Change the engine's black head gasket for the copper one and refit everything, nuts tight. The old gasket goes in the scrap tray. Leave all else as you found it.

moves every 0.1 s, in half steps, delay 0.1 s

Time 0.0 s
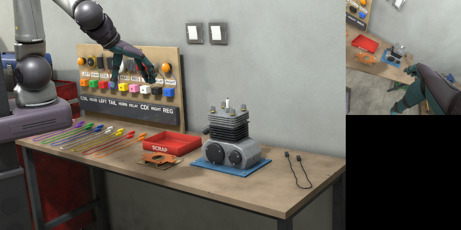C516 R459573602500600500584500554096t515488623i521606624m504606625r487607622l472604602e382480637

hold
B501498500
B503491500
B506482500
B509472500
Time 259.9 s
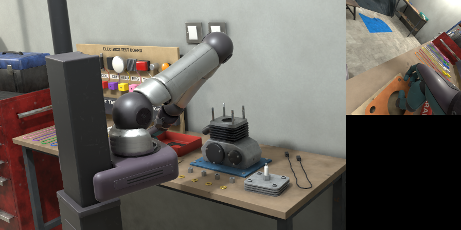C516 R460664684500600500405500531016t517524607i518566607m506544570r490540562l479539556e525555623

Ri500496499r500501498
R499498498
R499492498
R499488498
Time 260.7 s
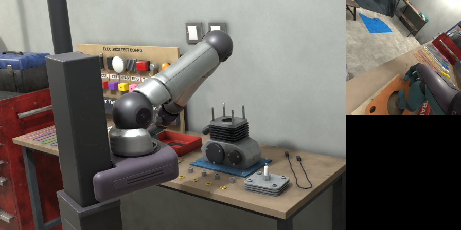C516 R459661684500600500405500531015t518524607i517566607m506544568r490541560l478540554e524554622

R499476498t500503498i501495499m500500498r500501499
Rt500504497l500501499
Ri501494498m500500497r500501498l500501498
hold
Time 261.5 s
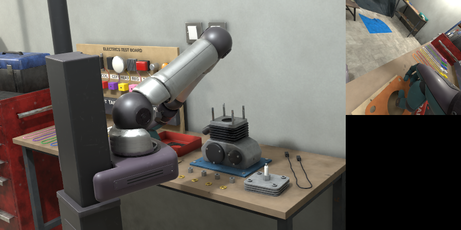C516 R459658684500600500405500531015t517525607i517566608m506545564r490543557l478541551e524551621

R499450496
R499412496
R499386498500502500500
R499368498
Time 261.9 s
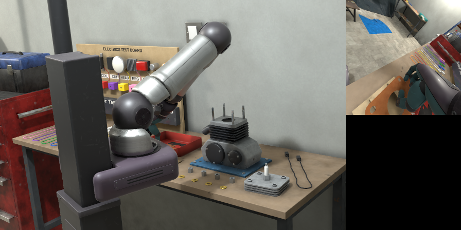C516 R459650684500600500405500531015t517525607i517566608m506545564r489543557l478541551e523547618

R501360498
R503356497
R511358495
R531366492
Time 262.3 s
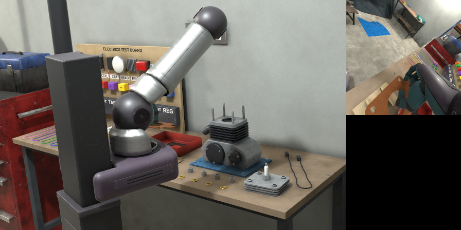C516 R460628684500600500405500532015t517525607i517566608m506545564r489543557l478541551e519535609

R557382487
R590412480500502500500
R614442476
R630470474
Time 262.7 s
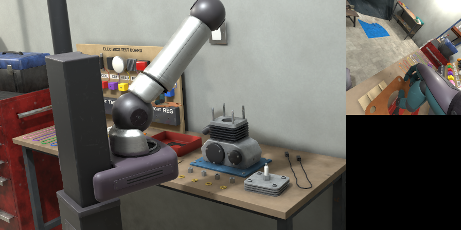C516 R469610682500600500406500533015t517525607i517566608m506545564r489543557l478541551e518528598

R635486472
R639494471
R639498471
R639498471
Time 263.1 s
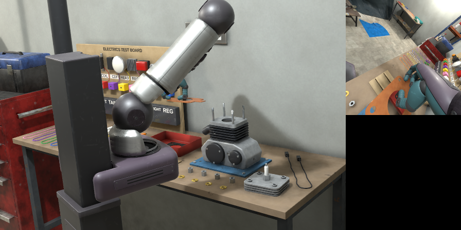C516 R491608678500600501406500533015t517525607i517566608m506545564r489543557l478541551e523530589

R639500471498502499500
R637500472
R629504472
R603512477
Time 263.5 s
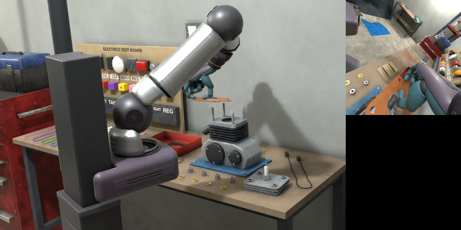C516 R513608674500600500406500534015t517525607i517566608m506545564r489543557l478541551e528534584

R574522482
R541520489
hold
hold
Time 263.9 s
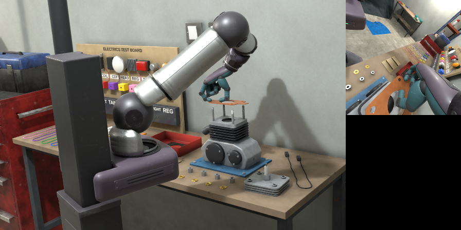C516 R525611671500600500406500534015t517525607i517566608m506545564r489543557l478541551e531538583

hold
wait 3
R498498501
hold
hold
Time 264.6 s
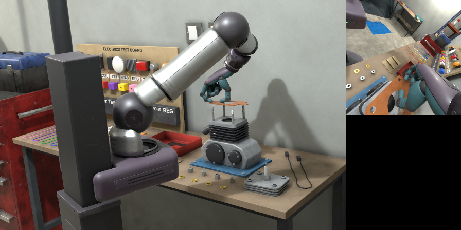C516 R525612671500600500406500534015t517525607i517566608m506545564r489543557l478541551e531539583

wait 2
R497504497500502500500
R497508497500504500500
R499514496
R499516496
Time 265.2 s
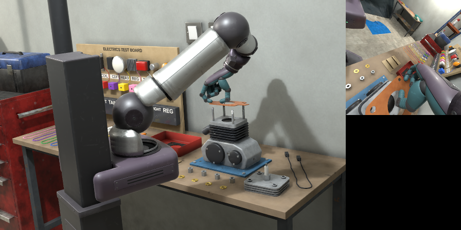C516 R525612672500600499406500535015t517525607i517566608m506545564r489543557l478541551e531539583

R499516498
R499516498
R499516498
R499516498
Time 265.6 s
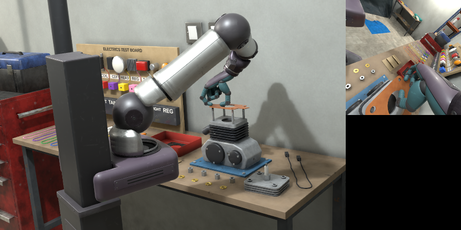C516 R525615671500600499407500536015t517525607i517566608m506545564r489543557l478541551e532540583

hold
hold
hold
hold
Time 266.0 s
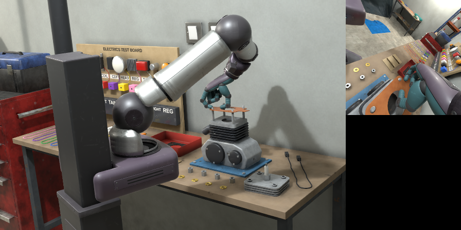C516 R525617671500600499407500536015t517525607i517566608m506545564r489543557l478541551e533541583

R497510497
R498524499
R499536498
R499538498
R499534496
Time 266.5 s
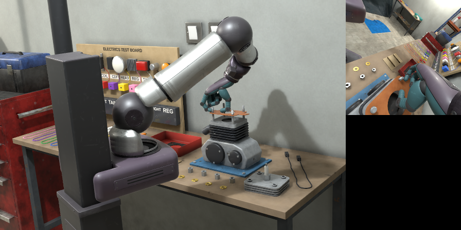C516 R525621672500600499407500536015t517525607i517566608m506545564r489543557l478541551e534542584

R499526496
R499520496
R499516498502500499500t500503498i501495498m500500499r500500499
R498510499t500501499i500498499
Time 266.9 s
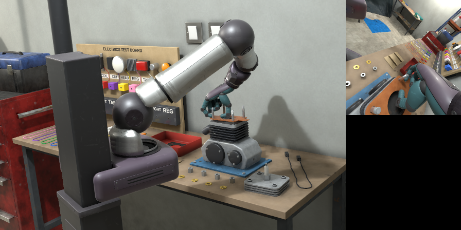C516 R525626671500600499407500536015t517525607i517566608m506545564r489543557l478541551e535544584

Rt500499500i500501500m500500501r500500501
Rt500496500i500503500m500500501r500500501
Rt499494500i499506500
Rt497490501i499510500m500499504r500500502l500500503
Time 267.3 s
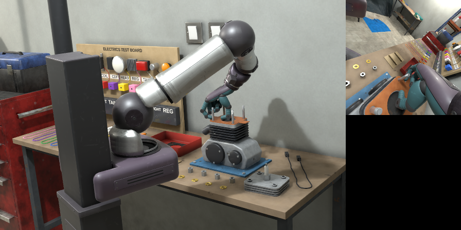C516 R525627671500600500407500536019t517523607i517568608m506545564r490543557l478541551e535545584

Rt499495500m500500506r501497504l500499503
Rt500499499m500500506r500497504l501498506
Rm500500506r500499503
Rr500500502l500500503
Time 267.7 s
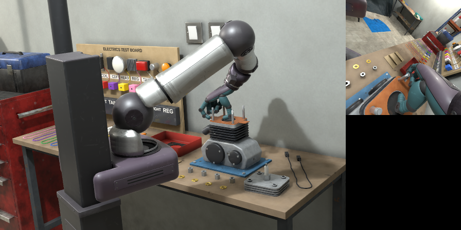C516 R525627671500600500407500536029t516517607i516577608m506544570r490540561l478539556e535545584

Rr500500502l500500502
Rm500500501r500499503
Rr500500502
Rr500500502l501500501
hold
R499488498r500500501
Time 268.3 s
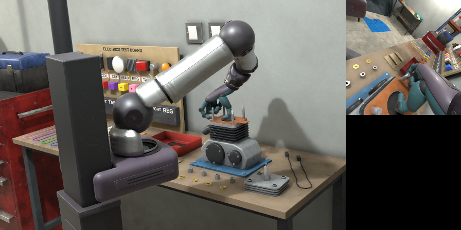C516 R525627671500600500407500536028t516517607i516577608m506544574r490540565l479539559e535545584

R499470498
R499448498
R499434498
R500426494t500502500i500498500
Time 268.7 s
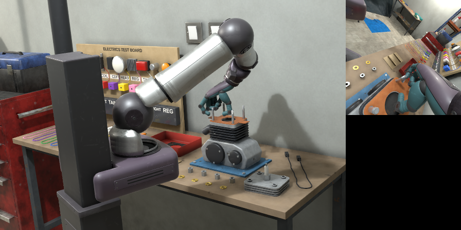C516 R525622671500600500407500536028t516517607i516577608m506544574r490540566l479539559e534543584

R505422488498500501500t500504499i500496499m500500499r500500499l500500499
R517432462494504502500t500501500i500499500m500500501r500500501l500500501
R540454423491510504500t500503499i500497499m500500499r500500499l500500499
R559476387487514506500t500499500i500499500m500500501r500500501l500500501
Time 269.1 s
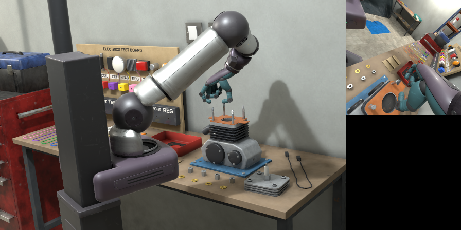C516 R526611669500600499407500537024t516520606i516574607m506544574r490540566l479539559e531538581

R571492363486516508500t500502500i500496499m500500499r500501499l500500499
R577498353484516508500t501501501i500499501m500500501r500500501l500500501
R578500351484516508500t500501500i500498500m500499500r500501500l501500500
R578500351484518508500t501500500i500501500m500500501r500500501e490502424
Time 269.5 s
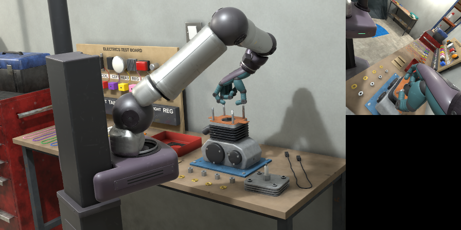C516 R537609648495600491410500544021t516521606i517572607m506544574r490540566l478539559e529535569

R578502351484518508500i500501500e492506430
R576518356482518509500e498516438
R573542363482518509500
R562578382486514508500
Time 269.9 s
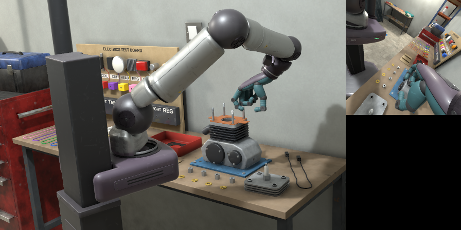C516 R550610624489598484415500553022t517521606i517572607m506544574r490540566l479539559e527535557

R546612409
R527636439495504503500
R514648467
R503638487
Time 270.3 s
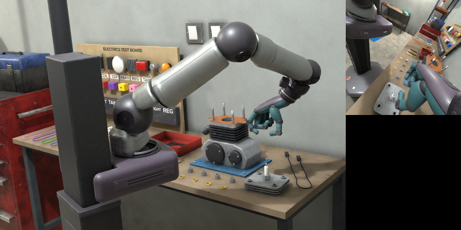C516 R557628609485597479418499558022t517521606i517572608m506544574r490540566l479539559e531543551

R499612498
R498576499
R498540501
hold
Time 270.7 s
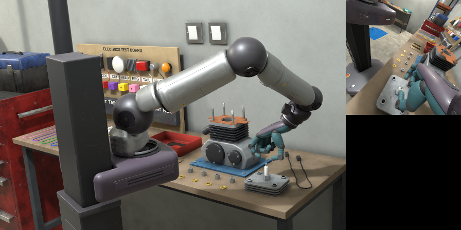C516 R557645608484596479418499558022t517521606i517572608m506544575r490540566l479539559e537553551

hold
hold
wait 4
R498514499
R498530499
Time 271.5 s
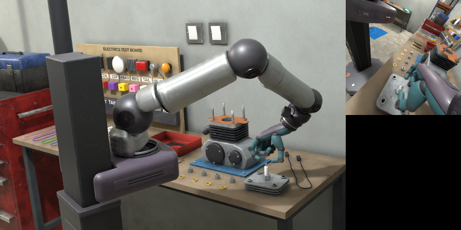C516 R557647609485597479418500558022t517521606i517572608m506544575r490540566l479539559e537554552

R498544499
R498550499
R498554501e515536500
R498554499
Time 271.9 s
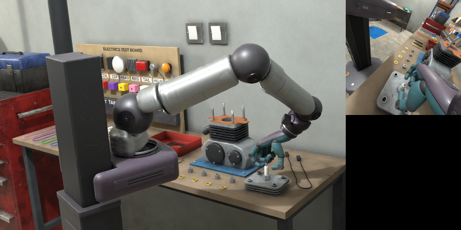C516 R557653608485597479418500558022t517521606i517572608m506544575r490540566l479539559e539557552

R498544501
R498532501t500505500i500495500
R498518501
Ri500495500
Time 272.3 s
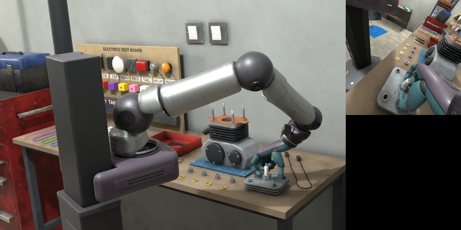C516 R557660609485597479418500558019t517523606i517570608m506544575r490540566l479539559e541562552

Rt500502500i500495500
Ri500495500
Rt500502500i500495500
Rt501503500i501495500
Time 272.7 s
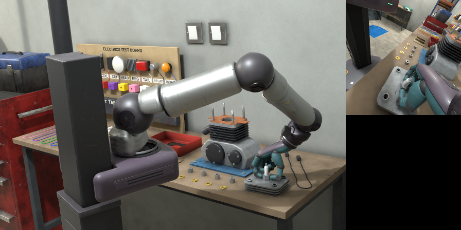C516 R557661609485597479418500558012t517527606i518564608m506544574r490540566l479539559e541563552

Rt501504500i501495500
Rt500504500i500500499
Rt500504498i501495497m500500499r500500499
Rt501515493i503484491m500500497r500500497l500500498
Rt503524486i505476484
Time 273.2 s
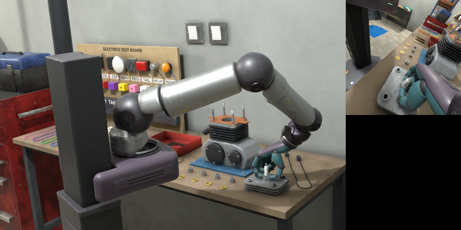C516 R557661609485597479418500558008t517530606i518562608m506544574r490540566l479539559e541563552

Rt504527484i506474481m500500497r500500497l500500497
Rt504528482i506473480m500500497r500500497
Rm500500497r500500497l501500498
Rm500500497r500500497l501501498
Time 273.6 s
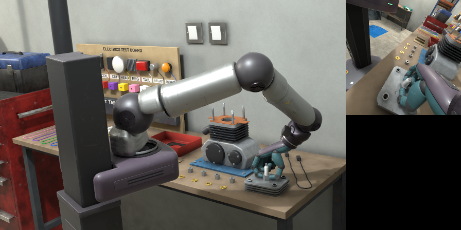C516 R557661609485597479418500558007t518531607i518562608m506544570r490540562l479539556e541563553

Ri506472479m500500497r500500497l500501498
hold
Rm500500497r500501497l500500498
R498498499
R498492499m500500497l500501498
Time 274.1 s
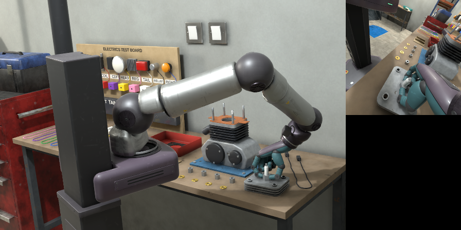C516 R557661609485597479418500558007t518531607i518562608m506544566r490540558l479540553e541563552

R498484499
R498478499m500501498r499501499l500501499
R498474499
hold
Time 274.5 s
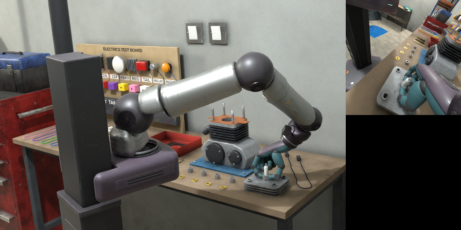C516 R557660608485596479418500558007t518531607i518562609m506544563r490541557l478541552e541562552

Rt503527480i506472477r500502499
R499484502
hold
hold
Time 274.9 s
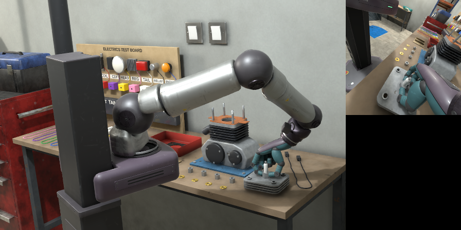C516 R557658608485597479418500558007t518532607i518562609m506545562r490543556l478541551e541561552

R498468501
R498444501
R498408501500502500500
R498380501
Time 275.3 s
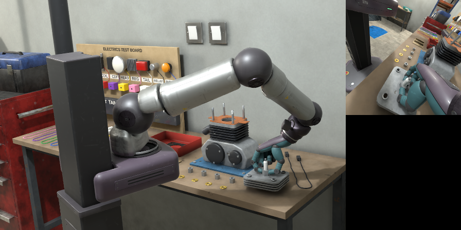C516 R557655608485596479418500558007t518532607i518562609m506545562r490543555l478541551e540559552

R500362500
R500354500500502500500
R498352501e461438492
R497352503500504500500e462442496
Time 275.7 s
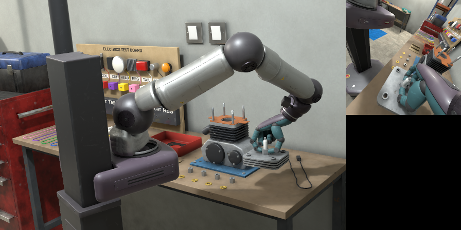C516 R557636608484597479419500559007t518532607i518562609m506545562r490543555l478541551e534548551

R491354515e464446503
R487362530501504502500e467448517
R475382561
R463408588501502502500
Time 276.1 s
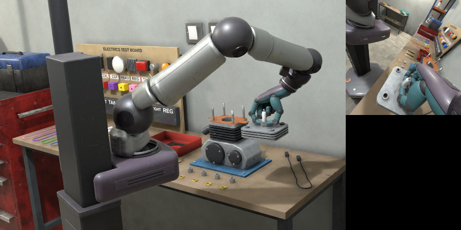C516 R557614610484597479420500560007t518532607i518562609m506545562r490543555l478541551e528538550

R455440611
R448466623500502500500
R448484630
R446490630500504500500
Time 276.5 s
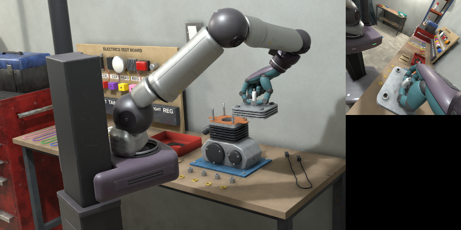C516 R551603626483596479421499561007t518532607i518562609m506545562r490543555l478541551e527534558

R446492630
R446494630
R445494628501502502500
R448496623
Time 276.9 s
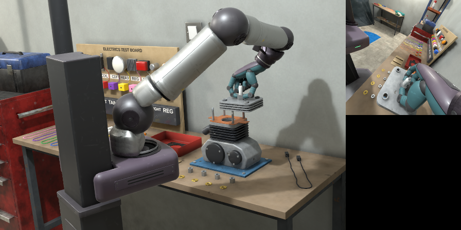C516 R543603647483596479421499562007t518532607i518562609m506545562r490543555l478541551e529535571

R457502602
R468506575502502499500
R482506542
hold
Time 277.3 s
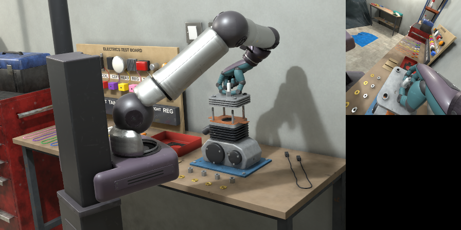C516 R536604665481596479422498562007t518532607i518562609m506545562r490543555l478541551e531538583

hold
hold
hold
R499500498498502501500
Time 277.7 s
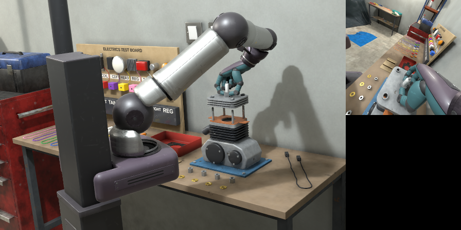C516 R535605667482596480422498563007t518532607i518562609m506545562r490543555l478541551e531539585

R499508498
R499512498496502501500
R499512498
hold
